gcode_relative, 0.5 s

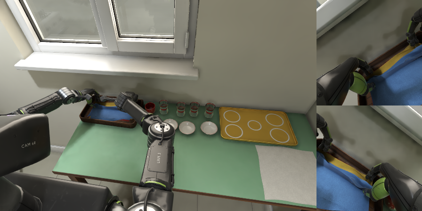R 683 55 46, 16 12 -98, 98 5 17, 27, tips 15 26 125, 24 68 126, 6 69 125, -10 40 64, -22 40 56. L 683 249 46, 16 -13 -98, -98 5 -17, 27, tips 15 -26 125, 24 -68 126, 6 -67 125, -10 -40 65, -21 -39 59. Base. Camera -33 -280 819, 68 15 -71, 17 -98 -5

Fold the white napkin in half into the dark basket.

T1 G91 G1 X3.9 Y-0.1 Z1.9 A0.0 B0.0 C0.0 S29.6
T1 M100 (thumb) 0.5 0.7 -1.0
T1 M100 (index) -0.3 -1.2 -0.8
T1 M100 (middle) -0.8 -1.1 -0.5
T1 M100 (ring) 0.1 -0.5 2.0
T1 M100 (little) 0.3 -1.2 3.2
T2 G91 G1 X3.8 Y0.3 Z2.3 A0.0 B0.0 C0.0 S28.6
T2 M100 (thumb) 0.0 -1.5 0.1
T2 M100 (index) -1.0 0.6 -0.2
T2 M100 (middle) 0.7 1.4 0.2
